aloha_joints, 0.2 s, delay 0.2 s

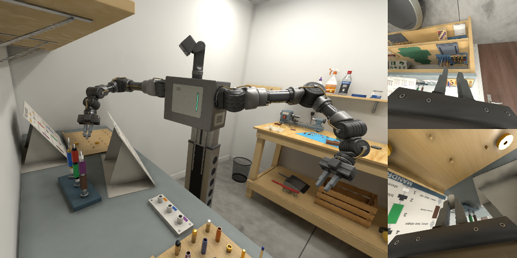R joints 84 82 -96 108 -43 12 66, 488 -435 970, 40 48 -78, -78 63 -1, 13. L joints 72 131 -110 88 -35 51 27, 95 701 975, 59 -32 -74, 54 84 7, 22. Torso joints 772. Base. Camera 917 616 1341, -79 -55 -28, -59 80 9
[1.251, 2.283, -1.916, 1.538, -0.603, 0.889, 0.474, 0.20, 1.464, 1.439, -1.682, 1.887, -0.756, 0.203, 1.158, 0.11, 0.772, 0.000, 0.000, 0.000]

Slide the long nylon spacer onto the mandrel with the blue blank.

[1.246, 2.285, -1.910, 1.540, -0.604, 0.891, 0.476, 0.20, 1.628, 1.230, -1.692, 1.901, -0.837, 0.154, 1.352, 0.08, 0.770, 0.000, 0.000, 0.000]
